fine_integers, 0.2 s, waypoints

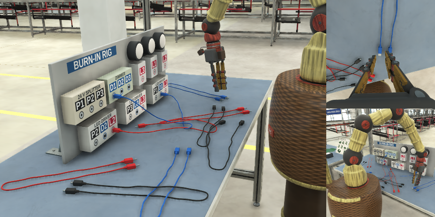R 318 -432 69, -13 13 -98, -69 -72 -1, 30. Camera 572 1162 558, 1 -94 -35, -100 1 -4
31772,-43231,6878,-28382,11334,2632,2982

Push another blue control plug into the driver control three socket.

32840,-44042,5093,-28400,11356,2777,2982
